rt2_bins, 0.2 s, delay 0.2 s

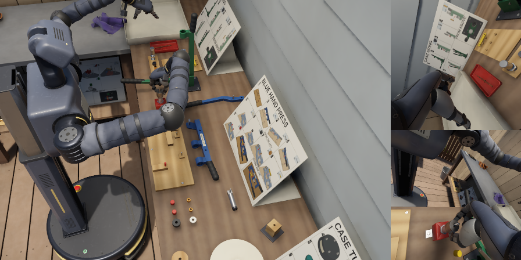R 434 103 110, 0 -1 -100, -73 68 -1, 13, tips 13 27 124, 15 66 125, 6 44 66, -10 40 59, -21 40 54. L 490 574 193, 12 43 -90, -96 26 0, 70, tips 15 12 123, 16 -102 125, 6 -43 75, -10 -40 66, -22 -39 59. Base. Camera 217 -1043 1172, 21 62 -75, 95 -31 1

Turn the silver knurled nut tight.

0 128 129 129 128 128 59 255 129 129 128 128 128 128 128 129 127 127 129 128 128 129 126 128 128 128 128 128 128 69 128 128 128 128 128 128 128 128 128 128 128 128 128 128 128 128 128 128
